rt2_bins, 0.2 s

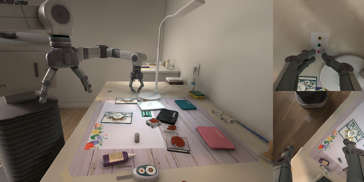R 560 78 175, 0 0 -100, 0 100 0, 126, tips 0 -75 146, 12 74 147, -12 74 147. L 390 615 24, -2 -1 -100, 69 73 -2, 15, tips 0 17 146, 12 -16 147, -12 -15 147. Camera 1021 -83 328, -63 71 -31, 74 67 2

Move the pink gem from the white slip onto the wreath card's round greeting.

0 128 128 128 128 128 128 0 128 128 128 128 128 128 128 128 128 128 128 126 128 128 128 224 128 128 128 128 128 128 128 128 128
